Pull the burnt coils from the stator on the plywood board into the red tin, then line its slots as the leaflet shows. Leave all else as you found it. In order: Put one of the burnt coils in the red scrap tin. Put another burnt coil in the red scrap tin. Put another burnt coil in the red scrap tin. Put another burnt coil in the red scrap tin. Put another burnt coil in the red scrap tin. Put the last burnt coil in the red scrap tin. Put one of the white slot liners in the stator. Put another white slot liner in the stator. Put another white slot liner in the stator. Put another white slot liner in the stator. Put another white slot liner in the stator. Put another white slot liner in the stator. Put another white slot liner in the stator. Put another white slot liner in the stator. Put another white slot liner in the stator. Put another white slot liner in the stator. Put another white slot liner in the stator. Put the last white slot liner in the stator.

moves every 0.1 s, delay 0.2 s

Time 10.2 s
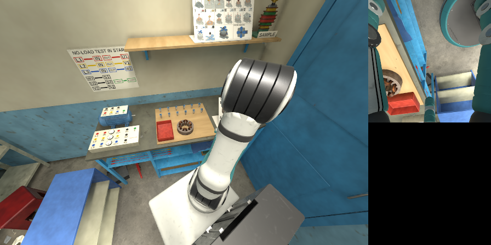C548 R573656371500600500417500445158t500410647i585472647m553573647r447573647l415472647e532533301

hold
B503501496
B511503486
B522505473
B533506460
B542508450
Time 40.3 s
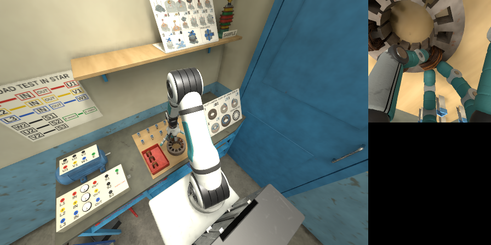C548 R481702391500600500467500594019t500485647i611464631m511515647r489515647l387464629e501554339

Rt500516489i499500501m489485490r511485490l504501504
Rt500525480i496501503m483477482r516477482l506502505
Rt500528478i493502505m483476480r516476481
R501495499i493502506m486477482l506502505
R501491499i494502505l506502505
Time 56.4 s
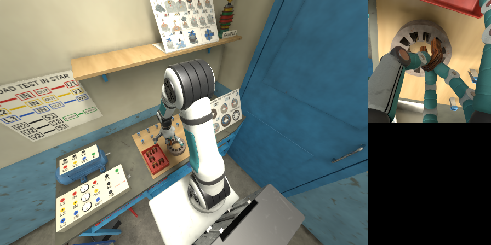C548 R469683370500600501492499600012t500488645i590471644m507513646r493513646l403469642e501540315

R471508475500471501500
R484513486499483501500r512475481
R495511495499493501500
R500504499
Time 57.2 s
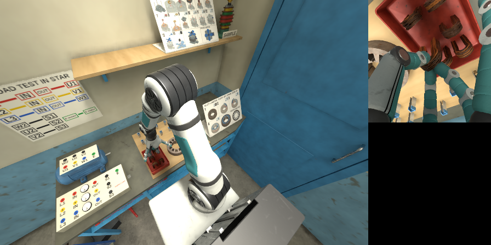C548 R452688357500600500442500582012t500487646i589471645m507513646r493513646l404469642e493542314

hold
R502499500
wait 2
R501499500
R501500500m491475482r510474481
R501506500
R501513500
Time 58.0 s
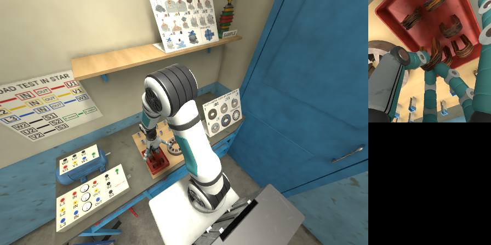C548 R452688357500600500442500582012t500487646i589471645m508512646r492512646l404469642e493542314

R501521500
R502526500
R502523500m492475483
R502515500
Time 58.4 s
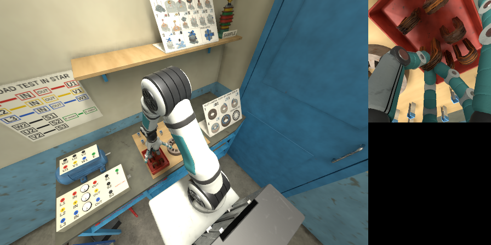C548 R452696357500600500442500582012t500487646i589471645m508512646r492512646l404469642e488546319

R501507499
hold
hold
hold
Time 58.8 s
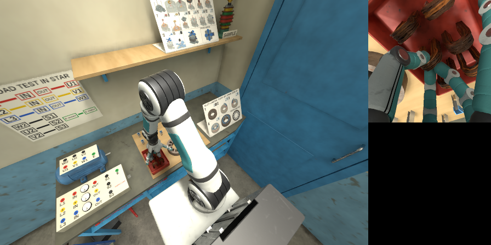C548 R452701357500600500443500582012t500487646i589471645m508512646r492512646l404469642e486549322

R502499500t500516490m495488493r506487492
R502500500t500499500m500499500r500499500
Rm501500500r500501500
R501500500m501501500r499501500
R501500500t500501499
Rt500500499m501501499r499500499
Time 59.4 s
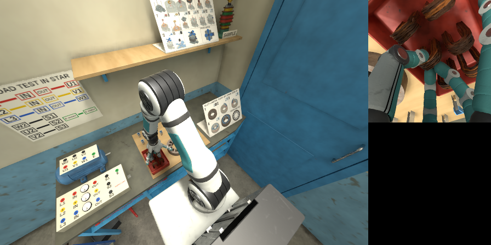C548 R452701357500600500442500582016t500484647i589471645m508513646r492514646l404469642e486549322

R501494499t500496499i502500499m503504499r497503499l499500499
R502487500t500490500i512496493m507508500r493507500l492497494
R504477504t500490500i516495490l490497493
R508473511t500494501i517494488m504504501l489496492
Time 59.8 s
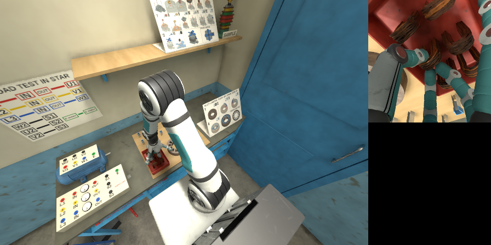C548 R452701357500600500442500582018t500483646i589471645m509515645r491514646l404469642e486548322

R516479525i512496491l490497492
R523489538i509497493l493498494
R527496545
R528498547i503499497
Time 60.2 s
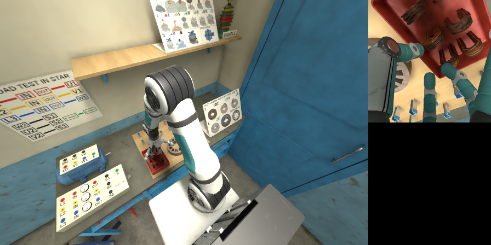C548 R457691365500600500442500582036t500474647i608465633m515521646r485521646l391465633e494544321

R528499546l499499498
R528499546501501500500
R528499546
R528499546l496499496
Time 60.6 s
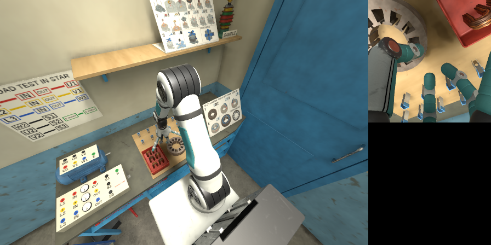C548 R468691384499600500443500582036t500474647i612463630m515521646r485521646l389464631e499548330

R528499545l496499496
R527499546
R527499546500501499500l496499496
R527499545
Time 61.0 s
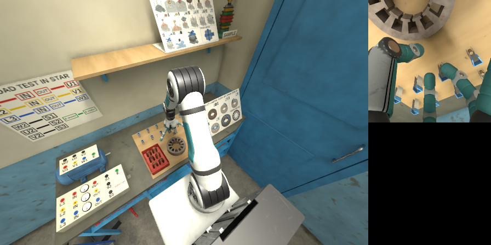C548 R480691404499600500443500582036t500474647i613463629m515521646r485521646l390464632e504554340

R527500545l496499496
R527499545
R528499545
R527501544
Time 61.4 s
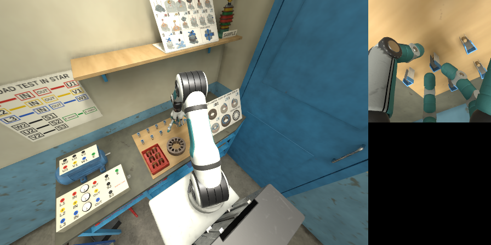C548 R491691424500600499444501583036t500474647i613463629m515521646r485521646l390464632e509563350

R522509537501501500500
R517518528
R509522515
R504520506
